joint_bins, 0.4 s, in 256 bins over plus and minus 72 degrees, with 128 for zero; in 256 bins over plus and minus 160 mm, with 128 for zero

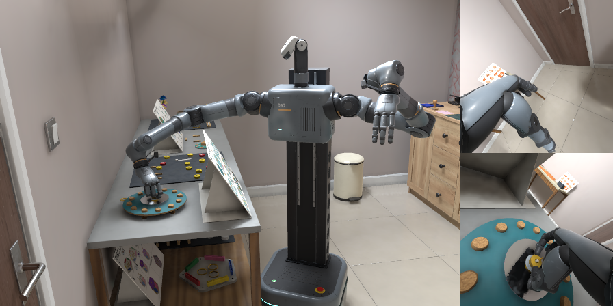R joints 29 77 -31 68 117 -68 -72, 545 -514 39, 0 0 -100, 55 83 0, 12, tips 17 26 108, 26 66 109, 6 43 75, -13 40 67. L joints 13 75 24 127 77 -99 33, 477 375 349, 0 0 -100, -100 0 0, 96, tips 17 13 122, 29 -106 123, 6 -107 125, -18 -107 121. Torso joints 619. Base. Camera 1896 460 736, -87 -39 -30, -39 92 -5

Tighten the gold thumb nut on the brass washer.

113 150 119 161 118 178 192 19 129 129 126 128 125 126 128 128 126 128 128 126 128 128 128 128 128 128 128 255 128 128 128 128 128 128 128 128 128 128 128 128 127 128 128 128
